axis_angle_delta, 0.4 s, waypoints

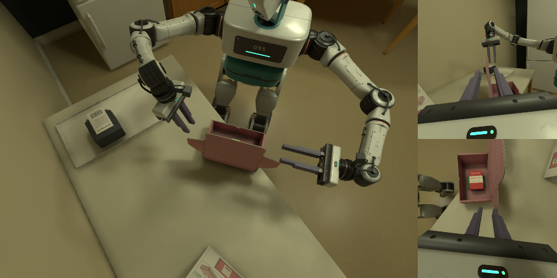R 533 -177 1010, 6 36 -93, 98 -21 -1, 28. L 565 165 1054, 0 -100 0, -100 0 0, 37. Base. Camera 885 -13 1808, -37 -9 -92, -27 96 1

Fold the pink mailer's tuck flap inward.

right position: 3.0 -1.0 0.5; rotation: -0.02 -0.05 1.00 11.7
left position: 0.0 0.0 0.0
base: 0.0 0.0 0.0
